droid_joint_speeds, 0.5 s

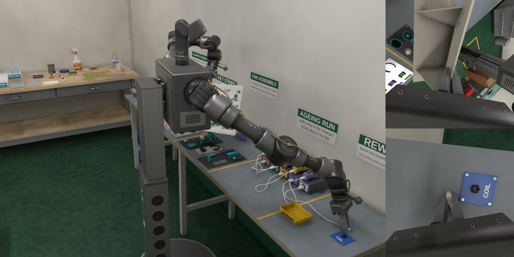R joints 50 34 -42 28 -45 -42 110, 615 -568 817, 17 -30 -94, -87 -50 0, 12. L joints 142 69 -137 116 -84 46 -88, 332 416 1197, -31 -39 -87, -54 -67 50, 3. Torso joints 871. Base. Camera -381 -1552 1782, 27 88 -38, 95 -30 -1

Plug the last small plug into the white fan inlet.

[0.02, -0.02, 0.00, -0.05, 0.02, 0.00, -0.03, 0.76, 0.00, 0.00, 0.00, 0.00, 0.00, 0.00, 0.00, 1.00, 0.000, 0.000, 0.000, 0.002]
